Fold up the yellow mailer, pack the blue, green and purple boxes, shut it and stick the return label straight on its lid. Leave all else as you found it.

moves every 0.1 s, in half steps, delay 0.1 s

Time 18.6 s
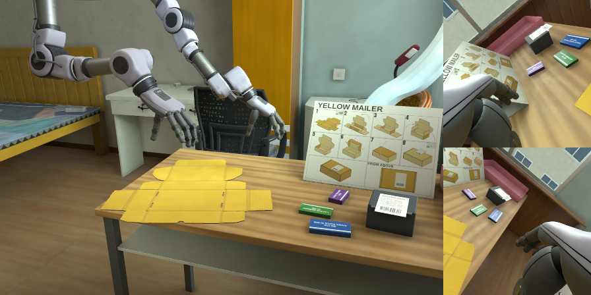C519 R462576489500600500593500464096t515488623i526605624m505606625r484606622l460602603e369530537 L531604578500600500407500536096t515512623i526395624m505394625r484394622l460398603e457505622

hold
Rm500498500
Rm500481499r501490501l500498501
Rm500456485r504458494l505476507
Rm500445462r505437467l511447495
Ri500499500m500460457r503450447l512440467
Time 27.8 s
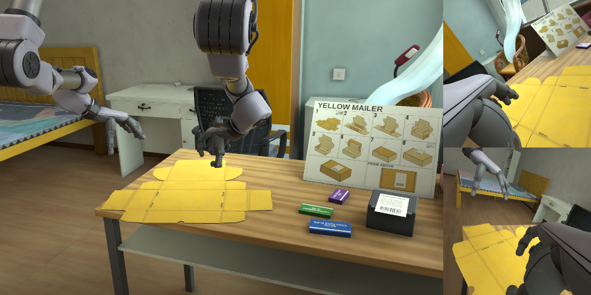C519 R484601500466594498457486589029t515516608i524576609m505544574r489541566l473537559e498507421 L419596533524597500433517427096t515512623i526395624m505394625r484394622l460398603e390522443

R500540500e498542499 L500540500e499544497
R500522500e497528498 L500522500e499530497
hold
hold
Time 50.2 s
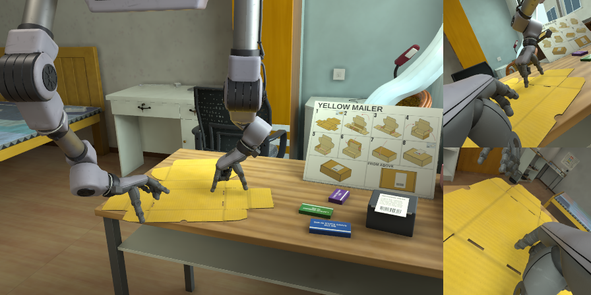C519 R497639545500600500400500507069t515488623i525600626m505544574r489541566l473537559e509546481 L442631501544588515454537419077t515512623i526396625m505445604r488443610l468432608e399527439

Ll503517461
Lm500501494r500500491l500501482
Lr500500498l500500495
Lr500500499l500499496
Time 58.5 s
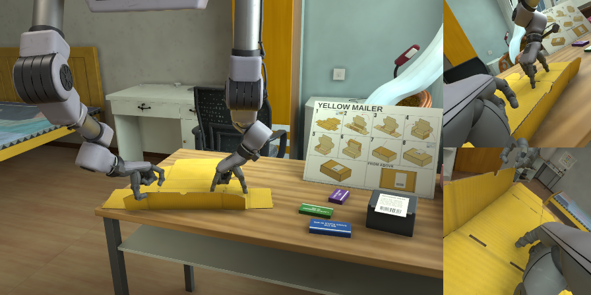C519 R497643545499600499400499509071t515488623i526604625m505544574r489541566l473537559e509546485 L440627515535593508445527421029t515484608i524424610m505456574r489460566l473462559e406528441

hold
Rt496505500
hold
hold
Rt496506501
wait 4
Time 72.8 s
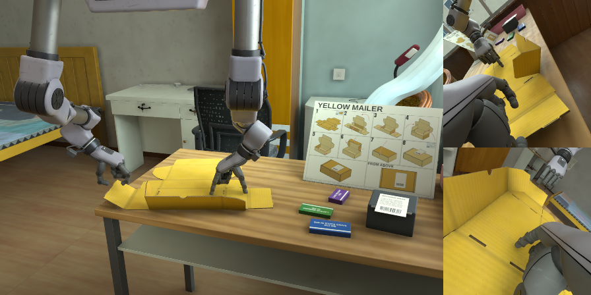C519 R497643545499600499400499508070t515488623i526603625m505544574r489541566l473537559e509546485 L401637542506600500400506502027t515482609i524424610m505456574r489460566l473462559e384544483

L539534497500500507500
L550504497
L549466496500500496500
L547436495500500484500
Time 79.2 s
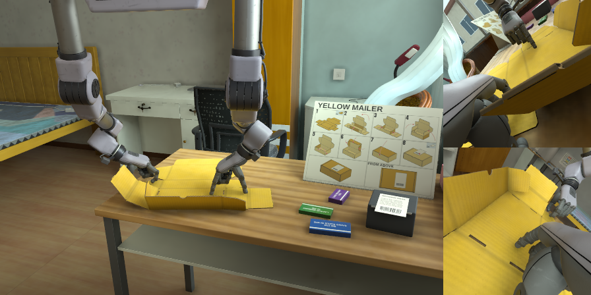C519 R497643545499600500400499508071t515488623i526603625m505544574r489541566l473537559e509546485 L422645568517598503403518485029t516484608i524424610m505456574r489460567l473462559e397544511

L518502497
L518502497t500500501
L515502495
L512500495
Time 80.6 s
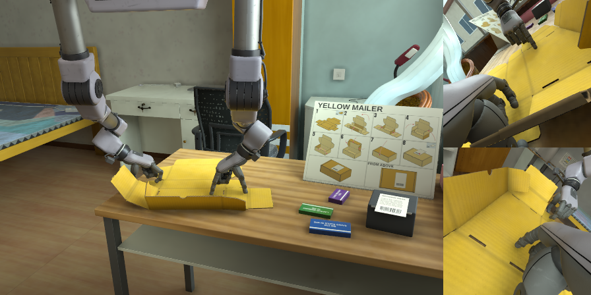C519 R497643545499600499400499508071t515488623i526603625m505544574r489541566l473537559e510546485 L426645568517599503403517485030t515485609i524424610m505456574r489460567l473462559e399545510

L506490497
L509482496t502494499
L514474496t502494498
L518468497
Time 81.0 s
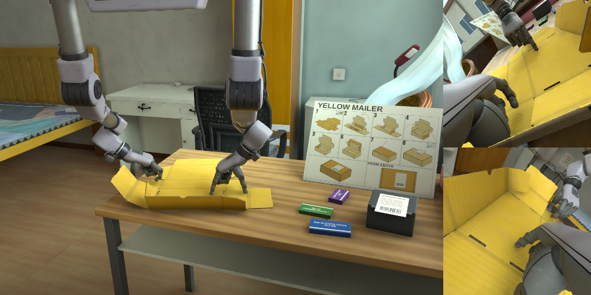C519 R497643545499600499400499508071t515488623i526603625m505544574r489541566l473537559e510546485 L426642568517599503403517486030t515485609i524424610m505456574r489460567l473462559e399545506

L524466495
L533464496t502494498
L540468495
L548470493t502494499
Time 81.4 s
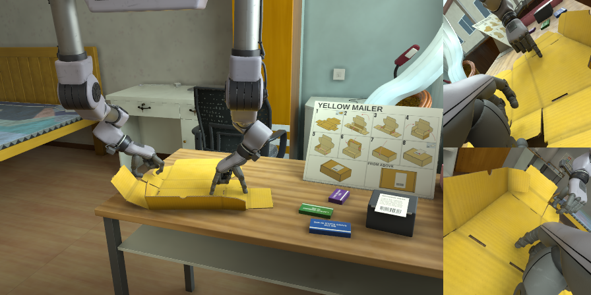C519 R497643545499600499400499508071t515487623i526602625m505544574r489541566l473537559e510546485 L429634568516599503402516486029t515484608i524424610m505456574r489460567l473462559e402546499

L553480492
L558490492
L561504491501498491500
Rt498505500 L566516490501500478500t500498501
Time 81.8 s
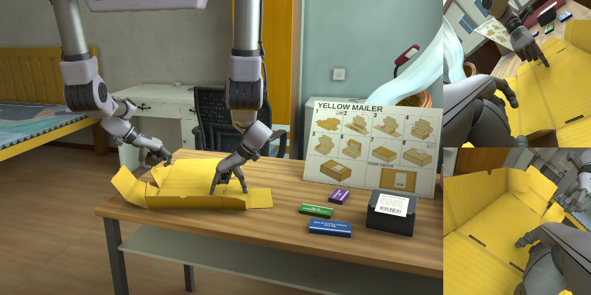C519 R497643545499600499400499508071t515487623i526603625m505544574r489541566l473537559e510546485 L438628568516599503402517485024t517479606i524424610m505456574r489460567l473462559e409546496

L563526488505500468500t498503502
L552526491505500468500t498507503
Rt498505501 L544520495504500472500t499505502
L537526496504500481500t499504501
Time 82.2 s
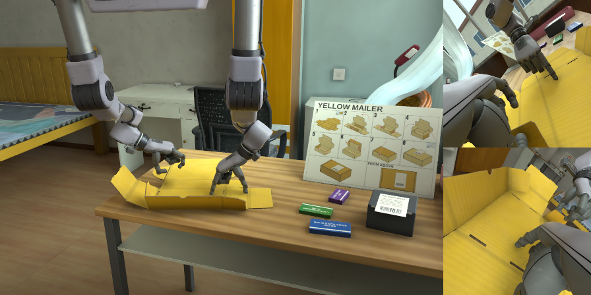C519 R497643545499600499400499508071t515488622i526603625m505544574r489541566l473537559e509546485 L451632566535594505408535486026t516481608i524424610m505456574r489460567l473462559e409546502

L530530496t499503500
L525532496499500502500
L520532498498500508500
L511526497498500511500
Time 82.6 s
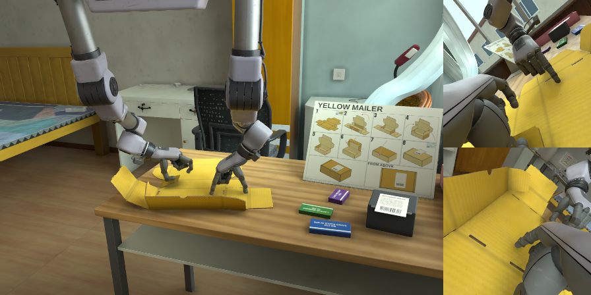C519 R497643545499600499400499508071t515487622i526603625m505544574r489541566l473537559e509546485 L458639566539592506409539486029t515484608i524424610m505456574r489460567l473462559e412544510

L504516498498500511500
L501508498
hold
Rt499505501
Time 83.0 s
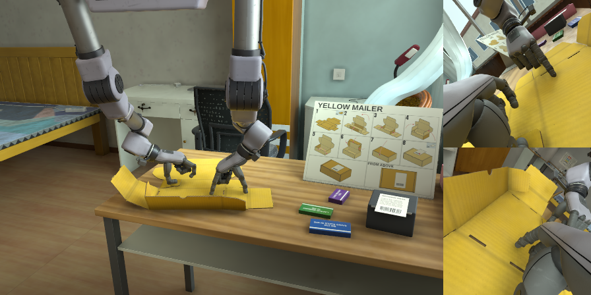C519 R497643545499600499400499508071t515487622i526603625m505544574r489541566l473537559e509546485 L458641566533594505407534486029t516484608i524424610m505456574r489460567l473462559e414544511

L495494497500500496500
L480468498503500488500
L462448499504500486500t500500501
L445450498500500496500
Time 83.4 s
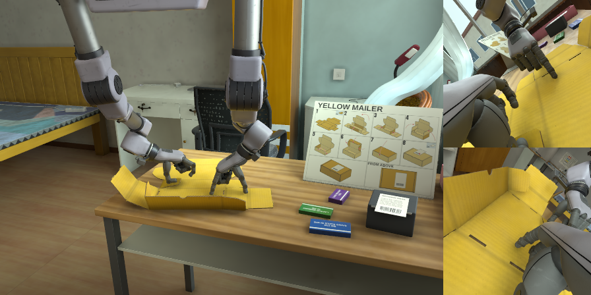C519 R497643545499600499400499508071t515488622i526603625m505544574r489541566l473537559e509546485 L456637566537593506409538486029t515484608i524424610m505456574r489460567l473462559e410545505

L437464501498500503500t500499500
L429484503498500508500
L432498502498500508500
L462502501500500504500
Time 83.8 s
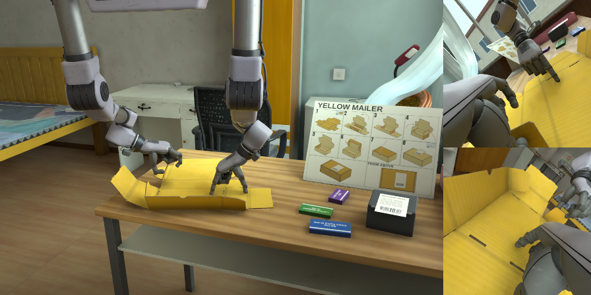C519 R497643545499600499400499508071t515488622i526603625m505544574r489541566l473537559e509546485 L443631567535594505408535486029t515484609i524424610m505456574r489460567l473462559e403546500

hold
L499500497
hold
hold
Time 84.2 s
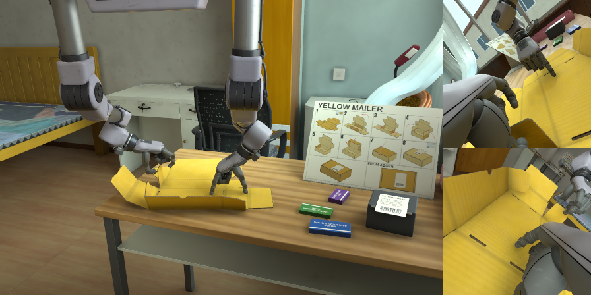C519 R497643545499600499400499508071t515488622i526603625m505544574r489541566l473537559e509546485 L440631567534594505407534486028t515483609i524424610m505456574r489460567l473462559e402546500

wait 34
Rt500505501
hold
hold
hold
hold
hold
hold
hold
hold
hold
hold
Rt499505501
hold
hold
hold
hold
Li500499501m500500501
Lt500503506i500495508m500500509
Lt500512513i501484514m500491529
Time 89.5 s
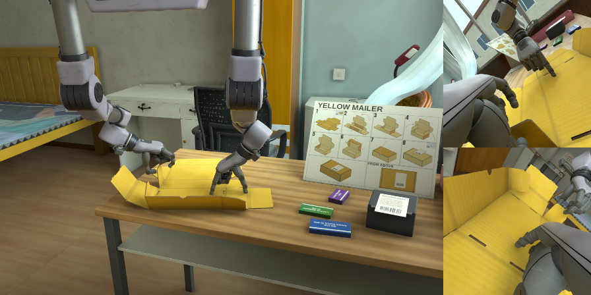C519 R497643545499600499400499508071t515488622i526603625m505544574r489541566l473537559e509546485 L440631567534594505407534486030t515484610i524421613m505457577r489460567l473462559e402546500

Lt500522514i502476513m500463546
Lt500524508i502480506m500441539
Li501492500m500455520
Li500497499m500475502
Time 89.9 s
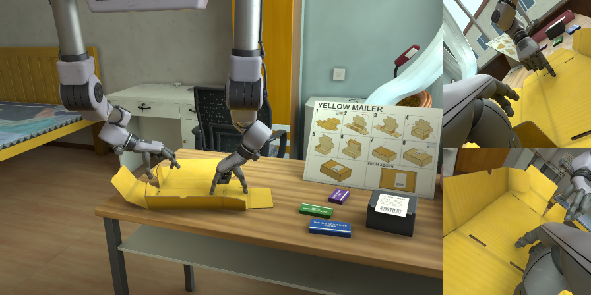C519 R497643545499600499400499508071t515488622i526603625m505544574r489541566l473537559e509546485 L440631567534594505407534486094t515510624i526396625m505405626r489460567l473462559e402546500

Lm500489499
Lt500501500
hold
hold
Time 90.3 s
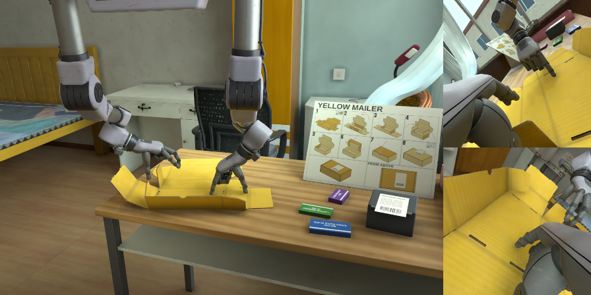C519 R497643545499600499400499508071t515488622i526603625m505544574r489541566l473537559e509546485 L440631567534594505407534486096t515512623i526397625m505394625r489460567l473462559e402546500

R502484492t499512503i499491502 L509482473509508501500t500497501i500502500m500504500
R502448492t500515503i499491501 L519464447518518501500t500494501i499505500m500508500
R503420488503502499500t500514499i499494499 L528456428523522500500t500491501i499507500m500510500
R502418485502508504500t501511493i500494498 L527456437525522501500t500495500m500506500
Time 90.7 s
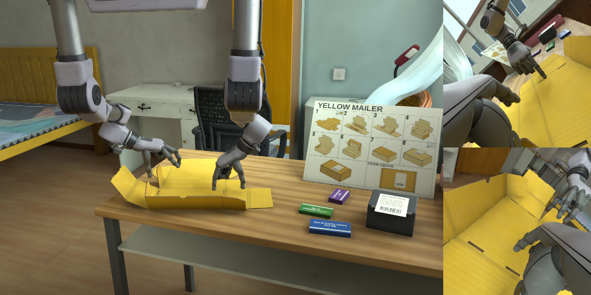C519 R498634544500600500400500508051t515502625i525593626m505544574r489541566l473537559e508546478 L443625558534593512406535499088t515506624i525404627m505402625r489460567l473462559e404546488

R505430468507518511500t500509489i499492493 L526452439525522501500t500495500i500499498m500504500
R510452446510530519500t500508487i499491489 L526454434523522500500i500498499
R511472433512536523500t500504493i500491486 L527458433523522500500t500496501m500502501r500500499
R510482432514538524500t500504494i500497493 L525462436523522500500t500499500i500502500m500501500
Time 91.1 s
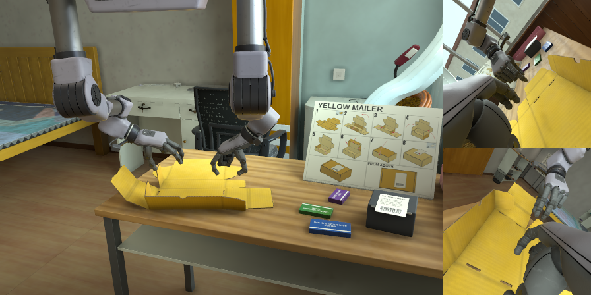C519 R499622535489599508404488526034t515514611i524580615m505544574r489541566l473537559e515541458 L448615546536590523407532520081t515501625i525404626m505406625r489460566l473462559e410543471

R509488433514536524500t500503497i500496495 L519488447522518499500
R510488432513536526500t501507498i500494499m500500499r500500499l500500499 L513520457520516498500i500501500
R510490432513538526500t500501500i500499499m500500501r500499500l500501500 L506552473514510504500
R509490433514538524500t500499500i500500499l500500501 L501570491509502508500
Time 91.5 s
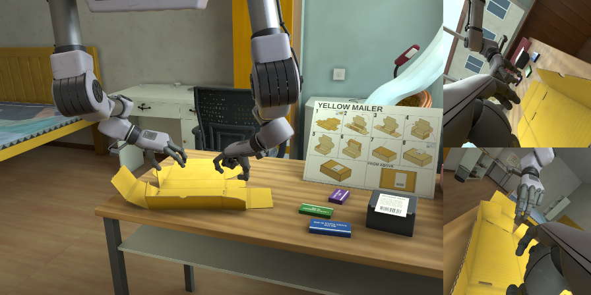C519 R500620522476595521418469547026t516519608i523575611m505544574r489540566l473538559e525531440 L451617537539587531410528534080t515501624i525406626m505406625r489460566l473462559e413541465

R508490431514538524500m500500501l500500501 L499580497509498512500
R508492431514538524500 L497582498513498514500
R506504434512536523500 L498570496512498511500
R504518445512534523500 L498554499510498510500
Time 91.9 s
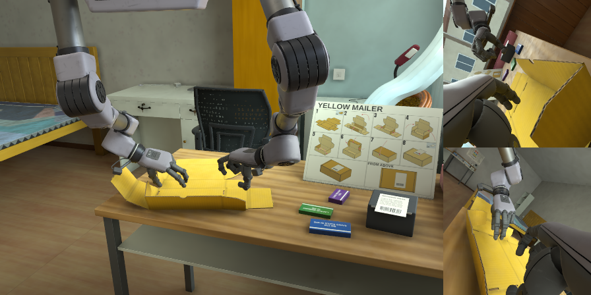C519 R501618508469588537439452564029t515516608i524576609m505544575r489540566l473538560e534522430 L451634537532587538408519535080t515501624i525406626m505406625r489460566l473462559e414542470

R497546477510524515500 L498542499512498511500
R492570507 L501538498513498514500
R486570524501502503500 L503532499510498510500
R488552521 L502524501506500506500
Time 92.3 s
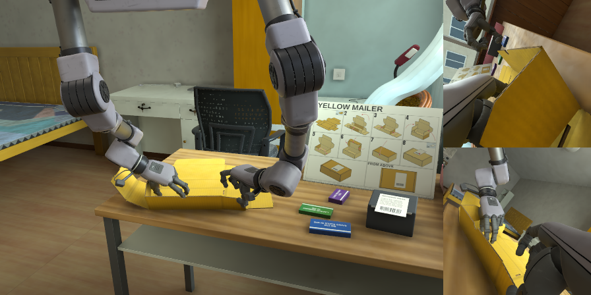C519 R500630507468584544450445567029t515516608i524576609m505544575r489540566l473538560e531529438 L451641537524586546406508534080t513501624i525406626m505406625r489460566l473462559e416542471

R493530512 L500520500
R497512505
Lt504500501
R503500499500500500500 Lt505500501
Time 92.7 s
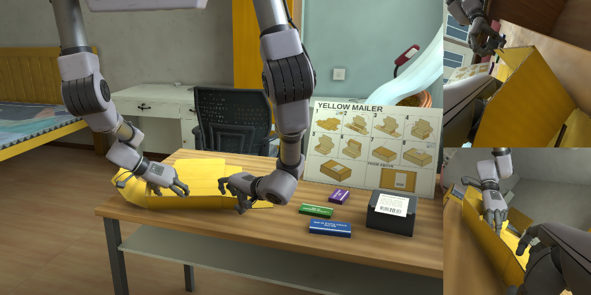C519 R499634509468584544450446567029t515516608i524576609m505544575r489540566l473538560e529532442 L450641536524585547406507534080t512501624i525405625m505406625r489460566l473462559e416542470

Lt506500501i500501500
Lt507500500
Li500502500
Lt508500500
R502498501 Li500502501
L500516500t509499501
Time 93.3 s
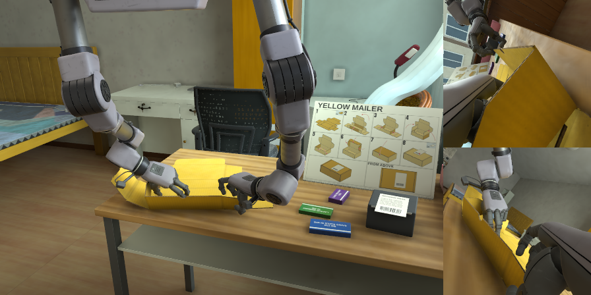C519 R499634509468584544450446567029t515516608i524576609m505544575r489540566l473538560e530532442 L451641536524585547406507535081t512501624i525405625m505406625r489460566l473462559e416542470

R502498501 Li500503501
Lt510499501
Lt510499501
Lt511499501
R505496519498490499500 L500518500500500500500
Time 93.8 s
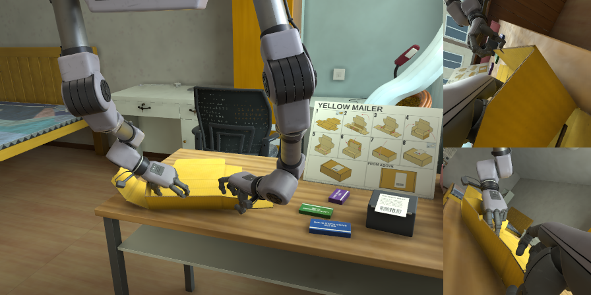C519 R499634509468584544450446567029t515516608i524576609m505544575r489540566l473538560e530532442 L451641537524585547407507535080t513501624i525405625m505406625r489460566l473462559e416542470

R514492552497470498500 L498520499t511499501
R514488575496458495500 Lt512499501i500503501
R498482575495456493500
R474480561495458493500
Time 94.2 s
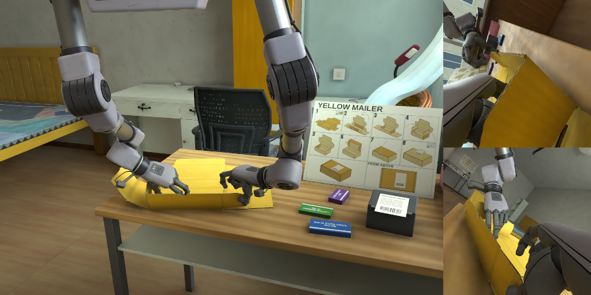C519 R500631521460586532433449554029t516516608i524576609m505544575r489540566l473538560e532536450 L451641536524585547407507535080t513501625i525405625m505406625r489460566l473462559e416542470

R457480547495458493500 Lt505498500m500501500
R445484531495460493500 Lt503494500i500505500m500504500r500500498l500500499
R435488516495460493500 Lt502489501i499507501m500506500r500500497l500500497
R432494498497460494500t500501500 Lm500504500r500500497
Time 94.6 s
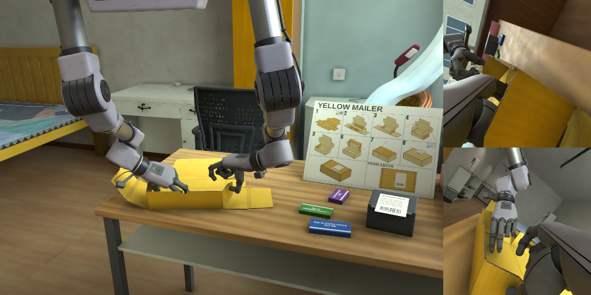C519 R489628527458589518418454533029t515516608i524576609m505544575r489540566l473538560e523540457 L450641536524585547406507535078t512501624i525405625m505410625r489460564l473462558e416542470

R430502485499462495500 L500520500t503491501i500505501m500501500r500500497l500500498
R437510473498468496500 Lt504495500m500498500r500500497l500500498
R447514467498478496500 Lt504497500i500504500m500497500l500500498
R463516465499488497500 Lm500497500r500499499l500499499
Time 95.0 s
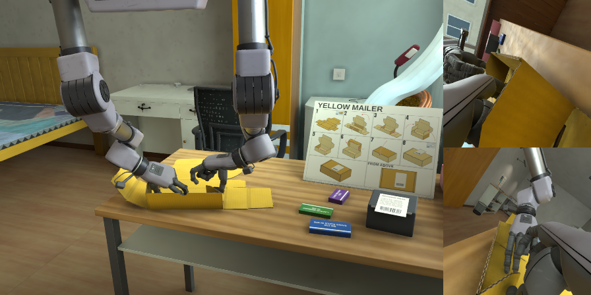C519 R476630523458591507411458514029t515516609i524576609m505544575r489540566l473538560e511542460 L450642537524585547406508534078t511500624i525404625m505410625r489460560l473462555e416542470

R472518465t500502499 Lt504498501i500503501r500499500
R483516474 Lt504498501m500498500r500500502l500500501
R491510483t500501500 Lt504499501l500500502
R499506490 Lr500500502
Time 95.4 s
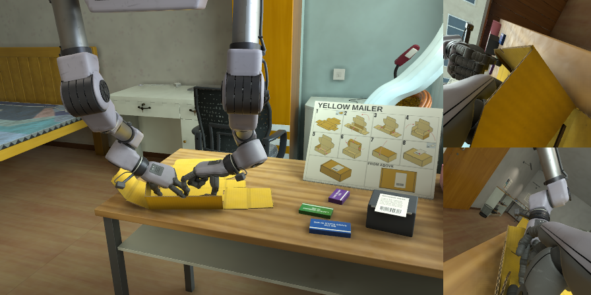C519 R472633517458591506410458513028t515517608i524576609m505544575r489540566l473538560e507542459 L450641536524585547406508534079t511500624i525405625m505407625r489460562l473462555e416542470

Li500502500r500500502l500500502
Lr500500502
Rt501500500
R513488514t501499500 Lr500500501l500501501
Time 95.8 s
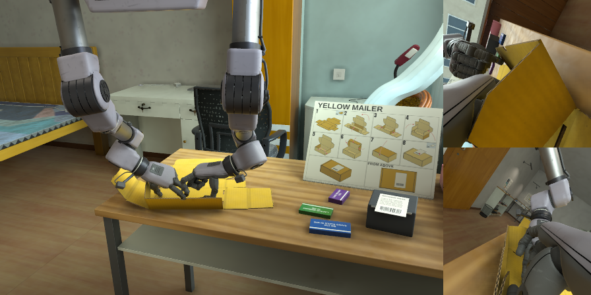C519 R472633516458591506410458513028t515517608i524576609m505544575r489540566l473538560e507542459 L450642536524585547406508534080t511500624i525405625m505407625r489460564l473462557e416542470

R534466538500502500500 Lm500499500
R564458553501516503500 Lt504500500r500500501
R589470547502540508500
R591492506505546519500
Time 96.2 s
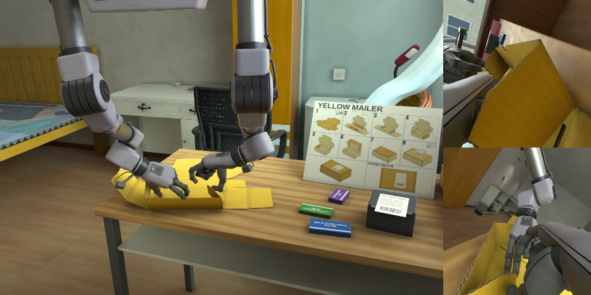C519 R483626526458590512413456524028t516517608i524576609m505544575r489540566l473538560e518541457 L450642537524585547406508534080t511500624i525404625m505406625r489460565l473463558e416542470

R571514449511532534500
R541518417516526537500
R513510413515534530500
R478504434511532518500
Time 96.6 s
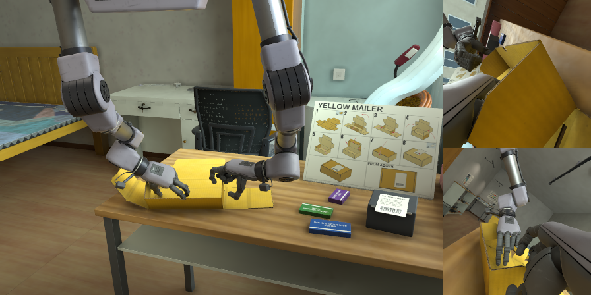C519 R492628514444577531433436537029t516517608i524576609m505544575r489540566l473538560e531537453 L451642536525585547406508534081t511501623i525405625m505406625r489460565l473463558e415542470

R451506469505522507500
R452504511502512501500
R477502540
R499500550
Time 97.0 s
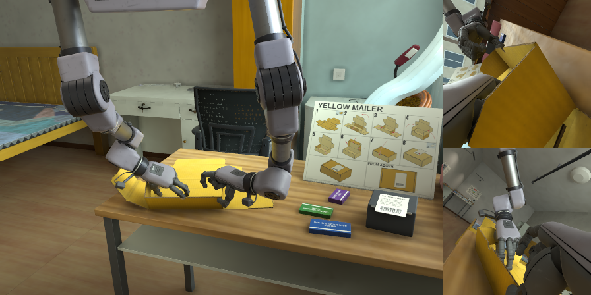C519 R484629513446574539439433543029t516516608i524576609m505544575r489540566l473538560e526538451 L450642536524585547406508534080t511501624i525405625m505406625r489460565l473463558e416542471

R506500550t499500500
R503500534
hold
R500500500t498500501
